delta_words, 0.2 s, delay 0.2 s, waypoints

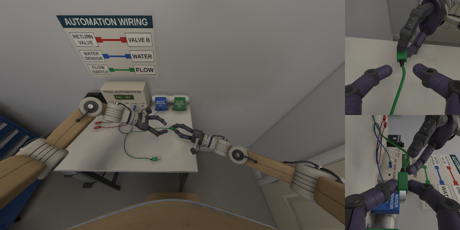R 13 487 335, -90 0 43, 0 -100 1, 8, tips 0 -13 146, 0 12 146. L -39 470 331, 81 57 12, 16 -1 -99, 27, tips 0 22 146, 0 -22 146. Base. Head 0 49. Camera 592, 0 75 66, 100 0 0

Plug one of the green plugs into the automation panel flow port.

R right 0 tipaway 0 close 8t500511495i500482492 L right 31 down 14 away 6 tipnear 1 cw 1 close 7t500496500i500504500 B500500500
